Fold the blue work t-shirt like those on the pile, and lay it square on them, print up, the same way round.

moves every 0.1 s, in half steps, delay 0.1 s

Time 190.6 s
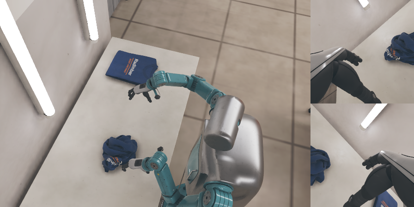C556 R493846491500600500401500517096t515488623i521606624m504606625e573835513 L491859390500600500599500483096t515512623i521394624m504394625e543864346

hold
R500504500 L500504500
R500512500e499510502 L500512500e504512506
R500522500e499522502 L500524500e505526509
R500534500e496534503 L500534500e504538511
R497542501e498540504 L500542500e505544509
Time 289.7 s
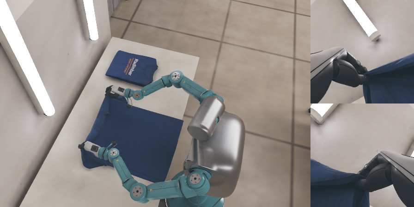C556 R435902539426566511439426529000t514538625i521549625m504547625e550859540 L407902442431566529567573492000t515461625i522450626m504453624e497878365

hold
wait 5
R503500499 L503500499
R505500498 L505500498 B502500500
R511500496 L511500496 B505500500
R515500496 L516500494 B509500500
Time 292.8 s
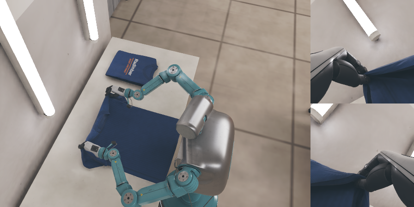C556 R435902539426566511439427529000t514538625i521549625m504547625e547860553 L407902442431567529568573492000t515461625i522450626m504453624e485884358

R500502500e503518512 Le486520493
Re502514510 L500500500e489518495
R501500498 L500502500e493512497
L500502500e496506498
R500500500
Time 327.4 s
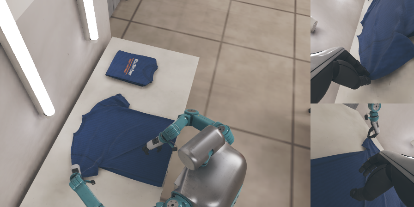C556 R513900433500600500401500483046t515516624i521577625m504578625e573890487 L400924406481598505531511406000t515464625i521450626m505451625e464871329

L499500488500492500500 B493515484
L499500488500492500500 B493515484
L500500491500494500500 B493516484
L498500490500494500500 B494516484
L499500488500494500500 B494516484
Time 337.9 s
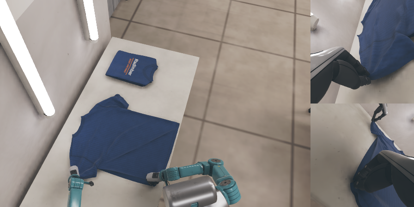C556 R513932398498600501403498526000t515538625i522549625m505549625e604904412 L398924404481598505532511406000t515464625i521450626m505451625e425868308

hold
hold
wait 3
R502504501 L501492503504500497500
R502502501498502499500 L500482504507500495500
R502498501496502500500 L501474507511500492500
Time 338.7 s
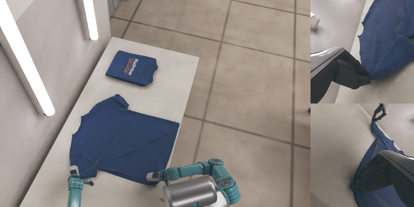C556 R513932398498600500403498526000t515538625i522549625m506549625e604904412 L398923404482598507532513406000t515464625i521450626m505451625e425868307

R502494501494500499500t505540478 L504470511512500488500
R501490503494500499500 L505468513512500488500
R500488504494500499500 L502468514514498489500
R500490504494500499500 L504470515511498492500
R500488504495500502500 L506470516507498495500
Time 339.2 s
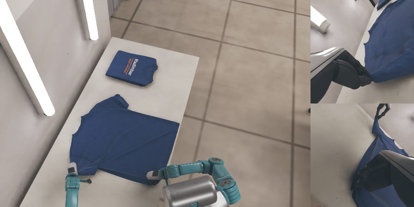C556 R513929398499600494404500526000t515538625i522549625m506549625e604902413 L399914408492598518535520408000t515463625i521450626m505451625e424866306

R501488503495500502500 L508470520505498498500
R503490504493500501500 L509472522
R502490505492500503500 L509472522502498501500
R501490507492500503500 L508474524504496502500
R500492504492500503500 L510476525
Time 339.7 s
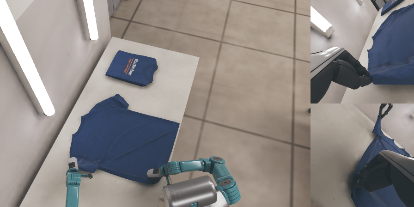C556 R513926399497599488404500526000t515538625i522549625m506549625e606901414 L401907414491597522537523410000t515463625i521450626m505451625e425865310

R502492505492500503500 L512480526502498501500
R502494505491500500500 L509482527502498501500
R502494505491500500500 L510484529504498502500
R501494507492502503500 L510486529
R501494507492502503500 L511488532502496501500
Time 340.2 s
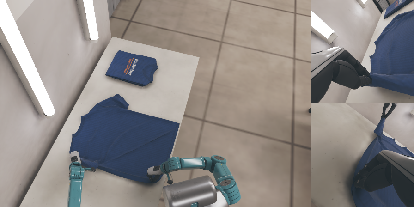C556 R513924400495598480404500527000t515538625i522549625m506549625e608900415 L404902422490597523538525411000t515463625i521450626m505451625e426865316

R502494505492500503500 L511488532502496501500
R503494508492500503500 L511490532504498502500
R502496505492500503500 L509492527
R502498505 L507496521502498501500
R501500503497500501500 L503498512
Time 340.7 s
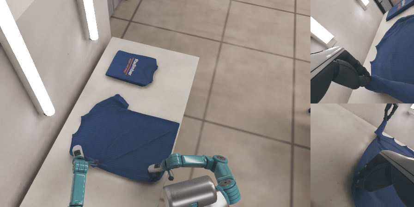C556 R514923402493596474404500527000t515538625i522548625m506549625e610900415 L407900429489596525540527413000t515463625i521450626m505451625e428866323

hold
hold
hold
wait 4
B501499500
B508492500
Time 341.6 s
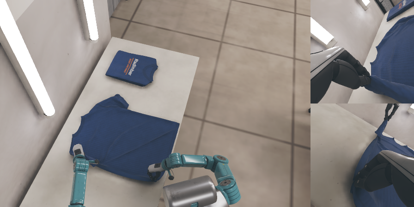C556 R514923402493596473404500527000t515538625i522548625m506549625e610900416 L407899430489596525540528413000t515463625i521450626m505451625e428866324

L502500501 B519482500
B529472501
B536465501
B538463500
B535466500
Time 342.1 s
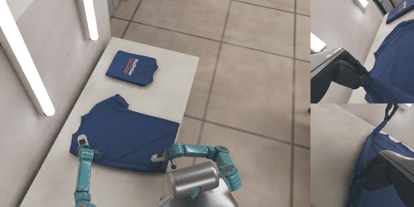C556 R519923423493596473404500527000t515538625i522548625m506549625e615900437 L413899451489596525540528413000t515463625i521450626m505451625e433866345

B528473501
B518483501
hold
hold
hold
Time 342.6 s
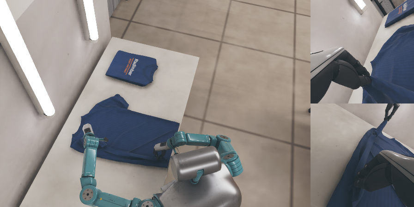C556 R522923435493596473404500527000t515538625i522548625m506549625e618900448 L415899462488596525541528413000t515463625i521450626m505451625e436866356

hold
hold
hold
hold
hold
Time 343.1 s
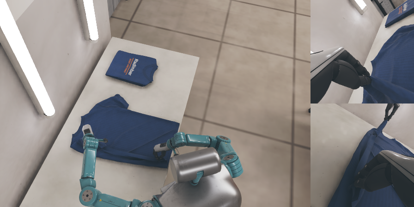C556 R522923434493596473404500527000t515538625i522548625m506549625e618900448 L415899462488596525541528413000t515463625i521450626m505451625e436866356

hold
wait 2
L503504508502500501500
R500502500497500501500 L505508518504500502500
R502502501495500502500 L509512527505498503500
R502502501492500503500 L510516529505498503500
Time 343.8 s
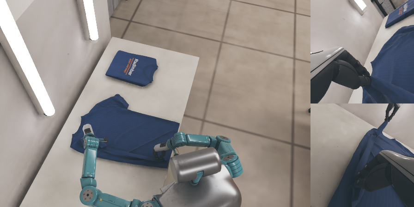C556 R522923434492596472404500527000t515538625i522548625m506549625e619900448 L416900464488596527540530413000t515463625i521450626m505451625e437867359

R501504503493500501500 L511518532507498503500
R501504503493500501500 L511518532507498503500
R501504503495500502500 L511520532507498503500
R502504501494500504500 L511522532507498503500
R502504501492500503500 L510522529507498503500
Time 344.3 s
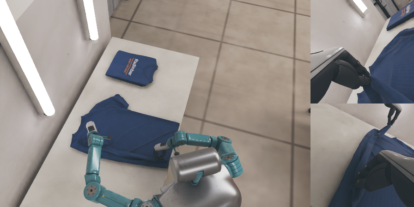C556 R522924434491594466404500526000t515538625i522548625m506549625e620900447 L419906473484593532541536416000t515463625i521450626m505451625e442871365

R502504501493500501500 L508522529507498503500
R502504501493500501500 L510522529507498503500
R501504503492500503500 L511524528507498503500
R501504503489500504500 L511526528509498504500
R502506501489500504500 L510528525509498504500
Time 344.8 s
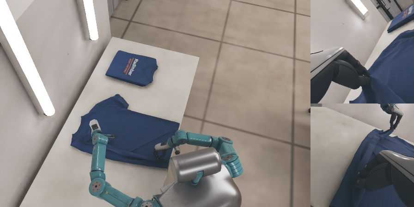C556 R523925435489591459403500526000t515538625i522548625m506549625e622901447 L421911481481590538541543420000t515463625i521450626m505451625e447877371

R504506502489500504500 L508530524507498503500
R504506502489500504500 L508528524506498505500
R501506503488500503500 L510530525508498506500
R501508503488500503500 L508530524509498504500
R504508502487500505500 L507532521509498504500
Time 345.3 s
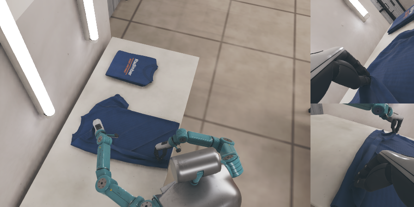C556 R523927435486585450403500526000t515538625i522548625m506549625e624902445 L424919488476587544541550424000t515463625i521450626m505451625e455882377

R505510503485500504500 L507530521509498504500
R504508502488500503500 L507526517507498503500
R501506503490500502500 L506520512505498503500
R500504500 L502512505
hold
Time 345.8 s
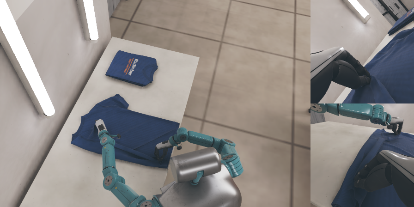C556 R524928435484579441403500526000t515538625i521548625m506549625e625903444 L425926493473583549540556428000t515463625i521450626m505451625e462886382

hold
hold
hold
hold
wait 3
Le493490501
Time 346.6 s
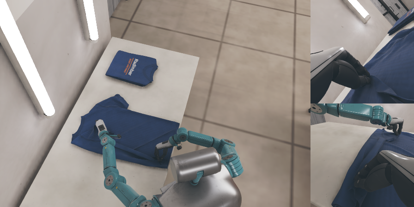C556 R524928435484579441403500526000t515538625i521548625m506549625e625903444 L425926493473583549540556428000t515463625i521450626m505451625e462886382

L502500501e486480502
Le486478502
Le488478503
Le489478504
Le489478504
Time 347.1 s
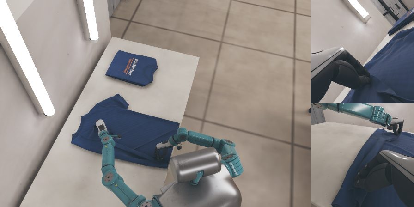C556 R524928435484579441403500526000t515538625i521548625m506549625e625903444 L425926493473583549540556428000t515463625i521450626m505451625e459881383

Le491478505
R503500504497500501500 L497500501
R505500509495500502500 L496500503502502501500
R506502514492502503500 L498502508505502503500
R507502517492502503500 L496502509506500505500
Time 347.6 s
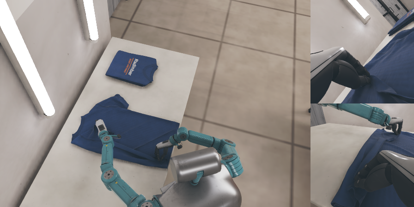C556 R524928436483577438404500526000t515538625i521548625m506549625e625903444 L424926494473582551539558428000t515463625i521450626m505451625e459879384

R508502520490500502500 L495502511508500506500
R509502522489500504500 L495502511509500504500
R509502522489500504500 L495504511509500504500
R510502520488500503500 L495502511508500506500
R509500518490500502500 L496504509506500505500
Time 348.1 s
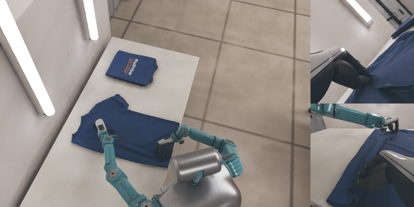C556 R527929442481570431404500526000t515538625i521548625m506549625e626903444 L423927497469576557537565433000t515463625i521450626m505451625e466882388

R508500515492500503500 L497504507505500503500
R506502510495500502500 L498502504504500502500
hold
hold
hold
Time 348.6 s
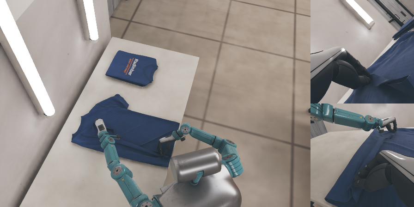C556 R528929444480567428404500526000t515538625i521548625m506549625e626903444 L422927498468574559536567435000t515463625i521450626m505451625e470882391

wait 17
Rt505539479i497477487m499488492 Lt505461479i497526486
R502498501t503525488i498490494m499498496 L499498502t503475488i498513493m500502497
Rt501497498i500514502m498516500 L499496502t501499497i500492499m499486500
R502498501t501479500i500525501m499521501 Lt501516499i501480500m500477501
R502498501t502476500i501523500m499525500 L500498500t501520501i503482500m500480501
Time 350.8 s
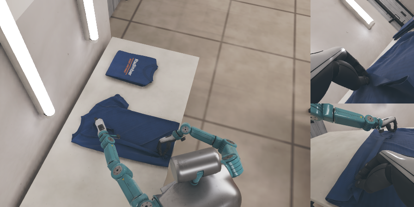C556 R528928444480567428404500526010t515535624i521559626m504561625e627903444 L422927498468574559536567435009t515464623i520442625m504439625e471881392

Ri501519499m500516500 L500498500t500519501i502482500m500486500
R502500501t500492500i500508500m500508500 L500496500t500508501i501492500m500495500
R502498501t500499500i500503500 Lt500501500
R504498502 L501498498
L501498498
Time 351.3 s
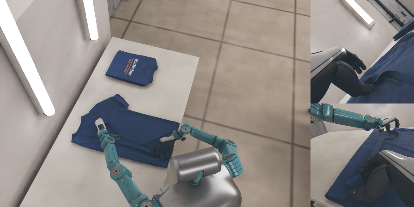C556 R529928444480567428404500526045t515517624i521576625m504577625e627902444 L422926498468574559536567435040t515481624i521426625m504426625e469882390

hold
hold
hold
R500484500503500499500 L502488501498500499500
R498468499508500497500 L502470501e471504477
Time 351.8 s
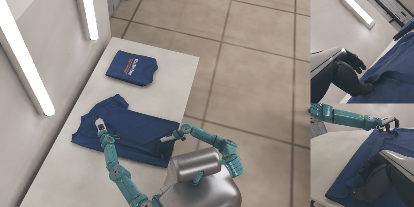C556 R529927444480567428404500526045t515517624i521576625m504577625e627902444 L423925498468575558536567434040t515480624i521426625m504426625e467882389

R497460501511500496500 L501460498496500498500e464498474
R498448504515500496500 L505450494493500497500
R501436507520500494500 L513438491489502495500
R506440510521506493500 L522444482486506493500
R514452513519510493500 L530454475486512493500
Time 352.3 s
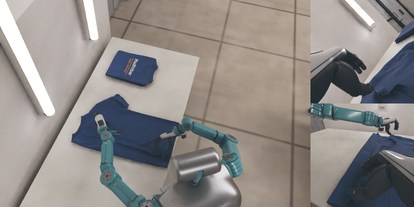C556 R529913446483578440404500528045t515517624i521576625m504577625e628895450 L425911496471580553537560429040t515480624i521426625m504426625e454876381

R522460519516512494500 L541462466483514494500
R531462524516514494500 L551464458483514494500
R540466528516514494500 L561466452484514492500e458458458
R544470532516512494500 L566468445484514492500e464460460
R547474536516512494500 L569470440483514494500e468464460
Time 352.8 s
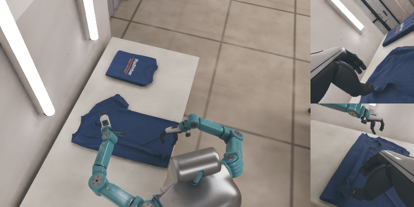C556 R538904453481587456408500540045t515517624i521576625m504577625e637887453 L440902483482588543530547417040t515480624i521426625m504426625e443865370

R548476539519512493500 L572472439485514495500e474470463
R549480541519514493500 L574476438486514493500e478470467
R548482543516514494500 L574480438484514492500e484474474
R544486546516512494500 L571484441483514494500
R541492549516512494500 L567488444483514494500
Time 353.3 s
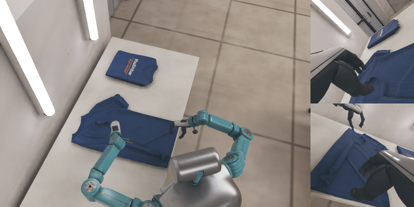C556 R551899466481594473414497551045t515517624i521576625m504577625e648879452 L460897466491594532520533408040t515480624i521426625m504426625e437859362

R536496550517514493500 L561492447485514495500
R532498553515516492500 L556494449488514497500
R529498560512516493500 L554496453490516497500
R527500564512518493500 L551498454490516497500e494486488
R526500570512518493500 L549500453489516499500e494486488
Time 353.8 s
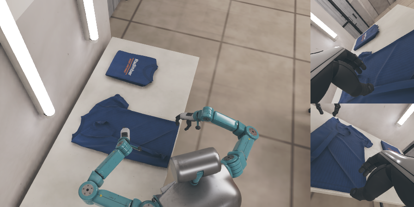C556 R560898482484598488422495562045t515517624i521576625m504577625e652875451 L475896452497598522508522403040t515480624i521426625m504426625e435856358

R526498575511518492500 L550502451489516499500e495490491
R526500579511518492500 L548504452491516500500e497494492
R524500583512518493500 L547506454491516500500e495496491
R524500587513518491500 L545506453490516497500e500496496
R523500586511518490500 L544508455489516499500e497496496
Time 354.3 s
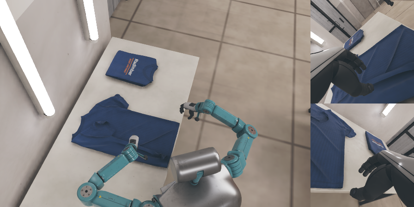C556 R567898504491600500433493574045t515517624i521576625m504577625e649874453 L489897438500599513493513401040t515480624i521426625m504426625e434854356

R517500575510516494500 L536508462491514500500
R513500560509512495500 L527506471494510499500
R508500535 L515504483496506498500
L505502494
hold
